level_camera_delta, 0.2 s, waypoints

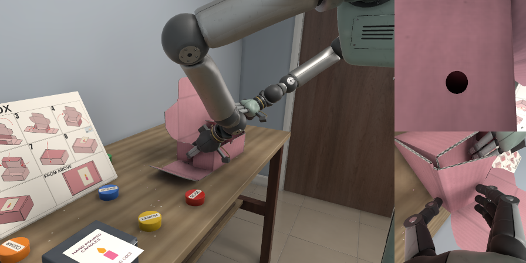R 127 316 1105, -82 48 -30, -27 -79 -55, 65, tips 0 -46 145, 23 38 146, 0 37 147, -23 37 147. L -16 389 948, -57 67 49, -58 10 -81, 0, tips 0 6 141, 23 -11 146, 0 -8 145, -23 -5 144. Base. Camera 423, 0 30 95, 100 -2 0

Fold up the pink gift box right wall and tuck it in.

R496505497517508494493t500504500i500495500m500495500r500495500 L502513500500501503500t500479487i500515494m500511494r500508496 B500500500
